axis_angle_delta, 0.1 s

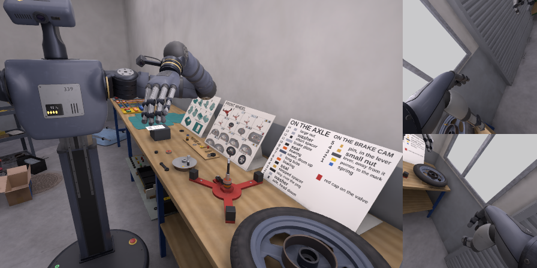R 465 -240 368, 22 15 -97, 79 55 26, 13, tips 15 27 125, 15 66 125, 6 43 74, -10 40 66, -21 39 59. L 466 241 369, 22 -15 -97, -79 56 -26, 96, tips 15 12 123, 21 -106 124, 4 -106 125, -13 -107 122, -28 -104 102. Base. Camera 1004 107 523, -84 42 -34, 44 90 2

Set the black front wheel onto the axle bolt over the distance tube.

right position: 0.4 0.0 -0.2; rotation: 0.04 1.00 0.08 0.3; gripper: 1.4; thumb: 0.0 -0.1 0.0; index: 0.0 0.0 0.0; middle: 0.0 0.0 0.0; ring: 0.0 0.0 0.0; little: 0.0 0.0 0.0
left position: 0.4 0.0 -0.2; rotation: 0.04 0.99 -0.10 0.3
base: 3.8 0.0 0.0
